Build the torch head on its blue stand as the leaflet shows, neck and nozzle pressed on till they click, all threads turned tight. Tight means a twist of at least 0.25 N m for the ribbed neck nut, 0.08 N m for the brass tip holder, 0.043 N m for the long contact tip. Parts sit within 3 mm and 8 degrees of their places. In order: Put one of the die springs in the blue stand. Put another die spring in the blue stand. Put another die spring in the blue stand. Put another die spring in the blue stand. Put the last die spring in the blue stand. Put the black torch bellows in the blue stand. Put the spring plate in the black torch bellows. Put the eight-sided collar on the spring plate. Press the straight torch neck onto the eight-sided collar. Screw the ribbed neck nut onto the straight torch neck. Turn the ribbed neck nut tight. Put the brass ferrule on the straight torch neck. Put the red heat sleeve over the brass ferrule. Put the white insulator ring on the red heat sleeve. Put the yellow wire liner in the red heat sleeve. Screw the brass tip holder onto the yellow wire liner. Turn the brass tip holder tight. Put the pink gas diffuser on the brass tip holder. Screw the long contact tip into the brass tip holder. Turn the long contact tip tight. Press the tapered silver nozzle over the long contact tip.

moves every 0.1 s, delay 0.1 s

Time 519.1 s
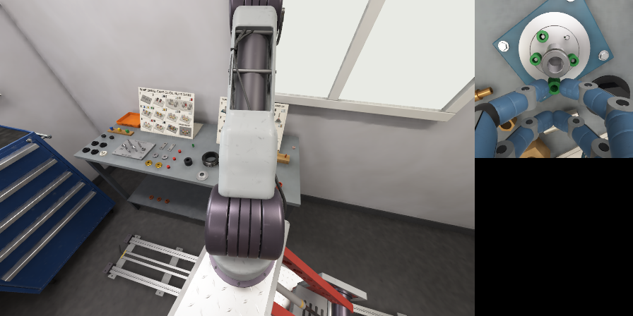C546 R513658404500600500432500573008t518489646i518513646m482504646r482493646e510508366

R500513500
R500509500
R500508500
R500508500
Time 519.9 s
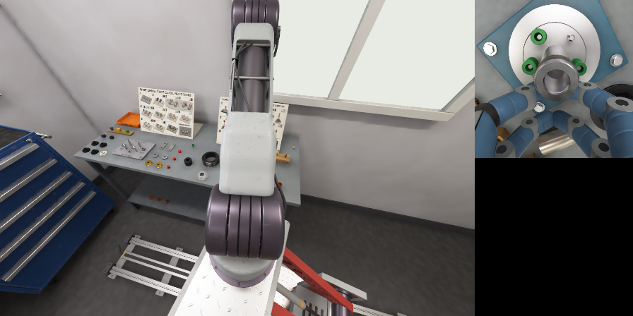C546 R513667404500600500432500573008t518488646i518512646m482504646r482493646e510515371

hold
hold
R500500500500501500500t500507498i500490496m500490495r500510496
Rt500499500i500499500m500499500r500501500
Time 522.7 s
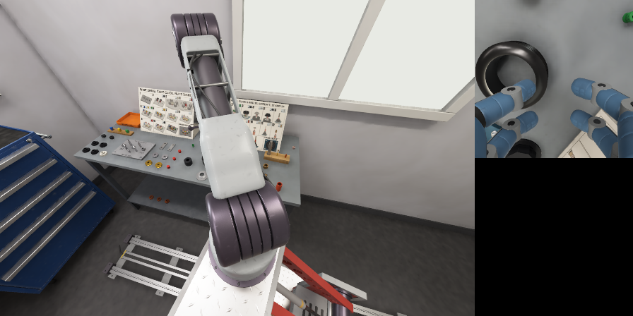C546 R455656431500600500468501595034t518475646i518525646m482525647r482475646e474523371

R452510522500509500500
R453510521500508500500
R457510520500507501500
R463510517501506501500
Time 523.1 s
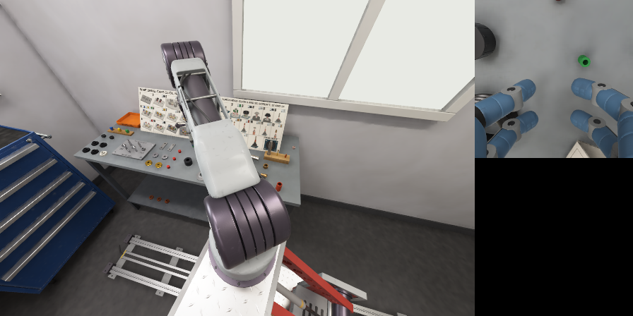C546 R435661441501600500481501598034t518475646i518525646m482525647r482475646e463537374

R473513512501504500500
R484515507500503500500
R494510503
R498504501
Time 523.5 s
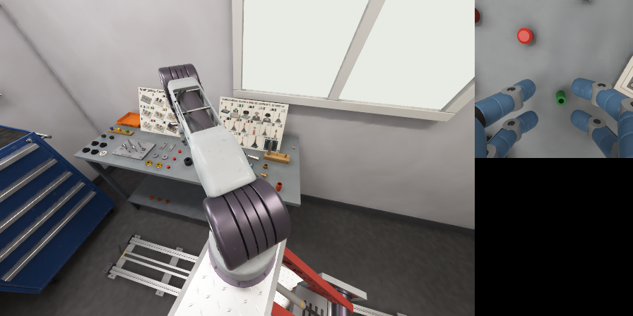C546 R423666446501600500488501599034t518475646i518525646m482525647r482475646e457550375

hold
hold
R501503502t500503500i500498501m500496500r500503500
R501506504501499500500t500505500i500496501m500495500r500505500
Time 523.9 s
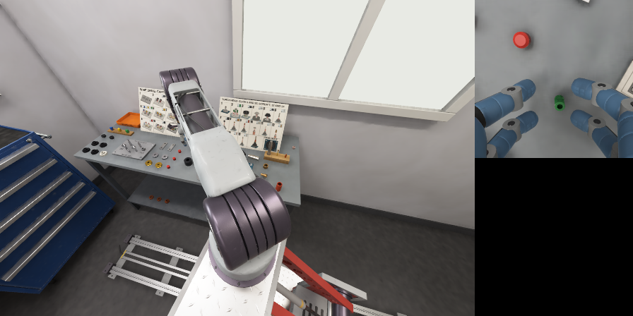C546 R423667446500600500488500599034t518475646i518525646m482525647r482475646e457551376

R501510505i500496500m500495500
R500510504500499500500t500505500i500494500m500495500r500505500
R501512503t500504500i500494500m500495500r500505500
R500511501t500504500i500495500m500495500r500505500
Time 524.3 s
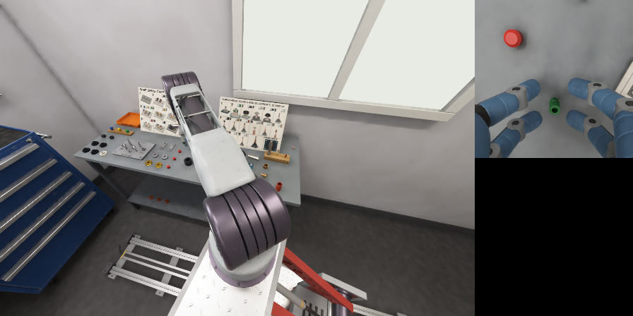C546 R423670448501600500487500599024t518481646i518521647m482520647r482480646e457555376

R500508500t500504500i500494500m500495500r500505500
R500506500t500504500i500494500m500495500r500505500
R500504500t500504500i500494500m500495500r500505500
R500502500500501500500t500504500i500494500m500497500r500501500
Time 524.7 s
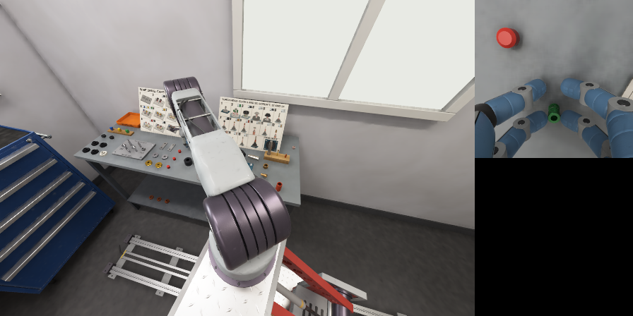C546 R423674448501600500487500599012t518486646i518514647m482514647r482486647e457559377

Rt500504501i500494500m500500499r500499500
Rt500504500i500494499
Rt500505500i500495500
Rt500502499i500497499m500497499r500504499
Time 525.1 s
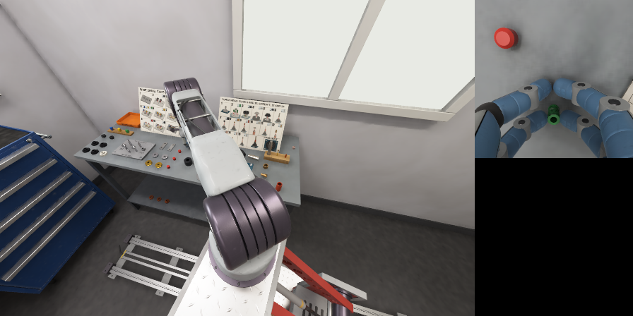C546 R423675448501600500487500599000t518491647i518507647m482513647r482485647e457559377

Rt500505497i500492496m500490497r500510496
Rt500505497r500510496
Rt500503499i500496498m500495499r500505498
Rt500502499
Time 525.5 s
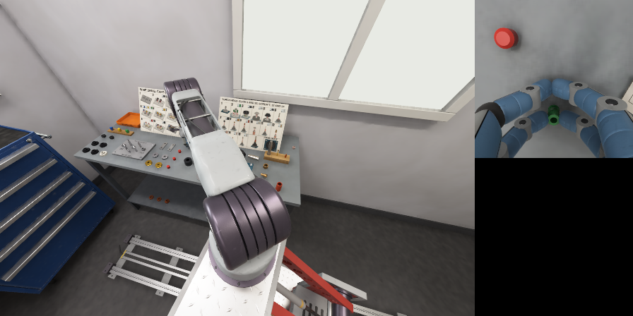C546 R423675448501600500487500599000t518493646i518505646m482512646r482487646e457559377

Rm500495498
hold
R500496500
R502486499
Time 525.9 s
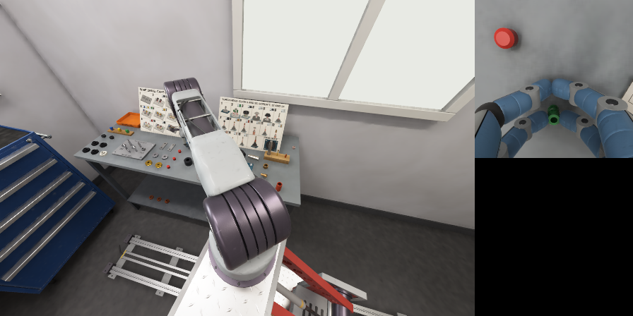C546 R423675448501600500487500599000t518492646i518505646m482512647r482487646e457559377

R509478494
R521477484
R533481476
R540486471
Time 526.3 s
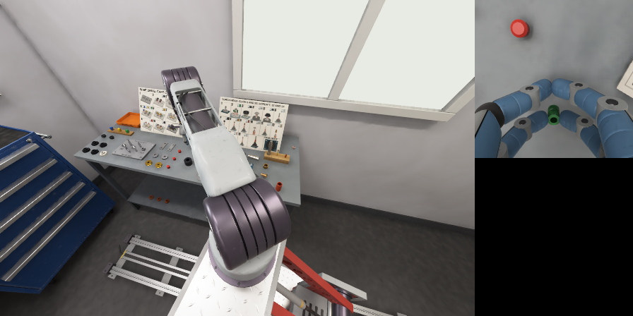C546 R427667445500600500487500599000t518492646i518505646m482512646r482486646e459548376

R543492469
R543494468i500497498
R544495469
R543495469
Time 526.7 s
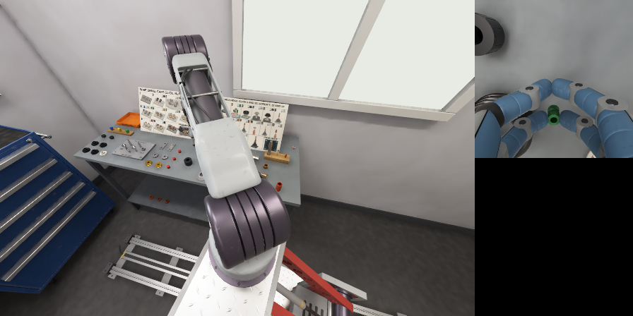C546 R447663431500600500487500599000t518492646i518505646m482512646r482486646e470526372

R543495469
R544495468
R544495469
R543495469
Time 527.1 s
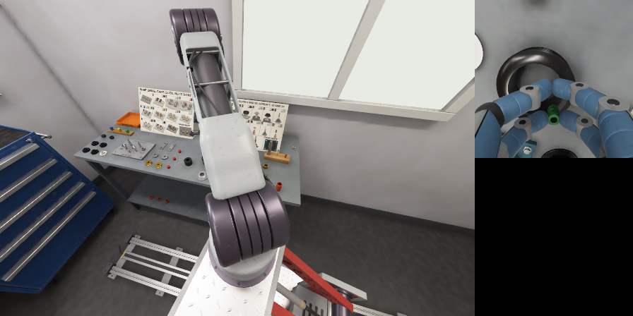C546 R463661419500600500487500599000t518492646i518505646m482512646r482486646e477518369

R543495469
R543495468
R541496470
R537499474
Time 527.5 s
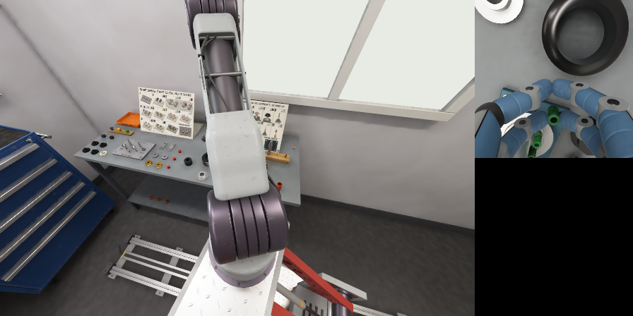C546 R483658404500600500487500599000t518492646i518505646m482512646r482486646e490508365

R529504480
R518509487
R509511493
hold
